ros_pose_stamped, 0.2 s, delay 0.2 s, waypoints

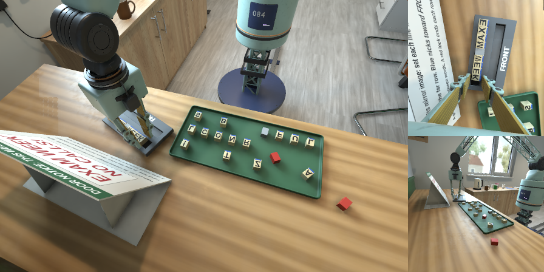R 905 -232 51, 0 0 -100, -94 33 0, 38. Camera 1179 107 592, -51 -23 -83, -33 94 -5
pose: {position: {x: 0.9054, y: -0.2320, z: 0.0511}, orientation: {x: -0.578, y: 0.816, z: -0.001, w: 0.000}}
gripper: {position: 0.0381}

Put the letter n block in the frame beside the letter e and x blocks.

pose: {position: {x: 0.8924, y: -0.1925, z: 0.0795}, orientation: {x: -0.578, y: 0.816, z: 0.000, w: -0.001}}
gripper: {position: 0.0441}
